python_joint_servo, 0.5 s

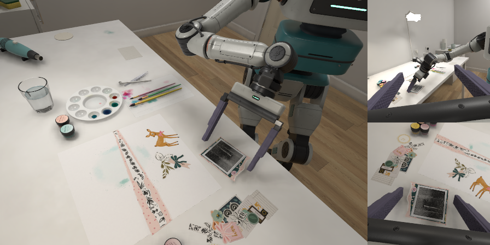R joints 52 43 -56 112 -150 100 79, 550 -282 35, 51 -29 -81, -50 -87 0, 128. L joints 40 28 -7 98 118 -86 136, 449 85 289, -8 -99 -7, -100 8 5, 128. Torso joints 248. Camera 934 -362 497, -70 -8 -71, -18 98 7
right.servo_j([0.910, 0.757, -0.973, 1.947, -2.612, 1.745, 1.374])
right.gripper.move(0.128)
left.servo_j([0.704, 0.493, -0.131, 1.703, 2.055, -1.501, 2.378])
left.gripper.move(0.128)
torso.move(0.248)

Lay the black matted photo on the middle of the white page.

right.servo_j([0.920, 0.785, -1.050, 1.921, -2.610, 1.662, 1.405])
left.servo_j([0.702, 0.492, -0.131, 1.701, 2.055, -1.501, 2.376])
torso.move(0.249)
